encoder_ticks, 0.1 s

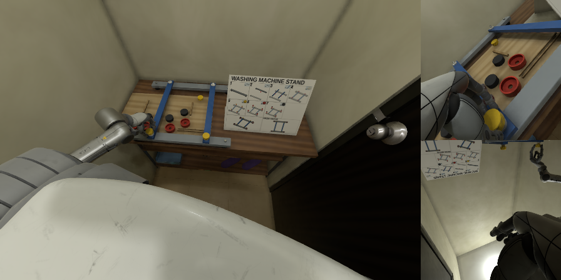R joints -58 13 -19 94 -10 101 -120, 79 -290 192, 44 -35 82, 51 85 9, 104, tips 9 -10 133, 25 112 135, 7 113 135, -11 113 131. L joints -24 52 -1 124 32 -54 26, 409 493 84, 0 1 -100, -100 -1 0, 31, tips 15 -26 134, 26 -74 135, 6 -74 136, -11 -45 62. Torso joints 855. Base. Camera 113 28 719, 49 20 -85, 38 -93 0
1383,2191,1837,3113,1932,3194,680,104,9,-10,133,25,112,135,7,113,135,-11,113,131,1773,2644,2032,3458,2407,1435,2341,31,15,-26,134,26,-74,135,6,-74,136,-11,-45,62,855,0,0,2048

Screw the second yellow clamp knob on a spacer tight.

1383,2191,1837,3113,1932,3194,681,104,9,-10,133,25,112,135,7,113,135,-11,113,131,1783,2598,2038,3467,2340,1379,2407,32,15,-26,133,26,-75,135,6,-75,136,-11,-45,62,855,0,0,2048
